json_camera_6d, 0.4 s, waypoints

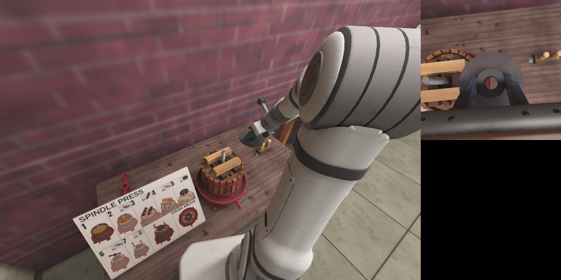R 191 -25 729, -24 32 92, 87 -34 35, 44. Base. Camera 833, 0 -73 -69
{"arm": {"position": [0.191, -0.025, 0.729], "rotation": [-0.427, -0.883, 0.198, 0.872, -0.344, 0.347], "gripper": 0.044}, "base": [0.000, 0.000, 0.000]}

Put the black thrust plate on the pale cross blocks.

{"arm": {"position": [0.062, 0.020, 0.696], "rotation": [-0.649, -0.759, 0.053, 0.654, -0.521, 0.549], "gripper": 0.034}, "base": [0.000, 0.000, 0.000]}
